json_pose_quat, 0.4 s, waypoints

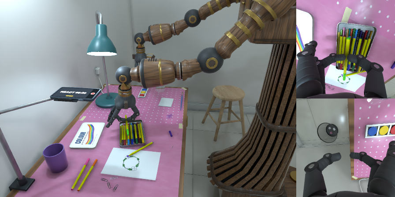R 699 -237 87, 0 0 -100, 0 100 0, 20, tips 0 -20 129, 23 102 129, 0 18 130, -23 102 129. L 660 307 64, 7 -1 -100, -94 -34 -7, 2, tips 0 13 130, 23 -78 145, 0 -7 130, -23 -84 143. Camera 386 1080 625, 18 -86 -48, -98 -19 -4
{"right": {"position": [0.699, -0.237, 0.087], "rotation": [0.001, 0.000, -1.000, 0.000], "gripper": 0.020, "thumb": [0.000, -0.020, 0.129], "index": [0.023, 0.102, 0.129], "middle": [0.000, 0.018, 0.130], "ring": [-0.023, 0.102, 0.129]}, "left": {"position": [0.660, 0.307, 0.064], "rotation": [0.017, -0.817, 0.575, -0.033], "gripper": 0.002, "thumb": [0.000, 0.013, 0.130], "index": [0.023, -0.078, 0.145], "middle": [0.000, -0.007, 0.130], "ring": [-0.023, -0.084, 0.143]}}

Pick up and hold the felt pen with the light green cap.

{"right": {"position": [0.698, -0.232, 0.087], "rotation": [-0.003, 0.000, -1.000, -0.013], "middle": [0.000, 0.018, 0.131]}, "left": {"position": [0.665, 0.241, 0.082], "rotation": [-0.028, -0.882, 0.467, -0.065], "gripper": 0.000, "thumb": [0.000, 0.008, 0.126], "index": [0.023, -0.079, 0.145], "middle": [0.000, 0.000, 0.125], "ring": [-0.023, -0.089, 0.139]}}
